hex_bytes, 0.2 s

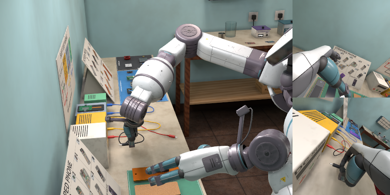R -90 844 1339, 0 100 0, -1 0 100, 0, tips 23 47 134, 28 65 136, 9 56 78. L 57 568 798, -42 57 70, 86 0 52, 119, tips 21 14 152, 30 -130 154, 6 -130 154. Base. Camera 891, -1 42 91, 100 3 0

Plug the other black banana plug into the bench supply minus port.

8EA7F88227F57B28E7FFF80080080080080080080180080F800800800800800800000800800800800800800800800800800800800
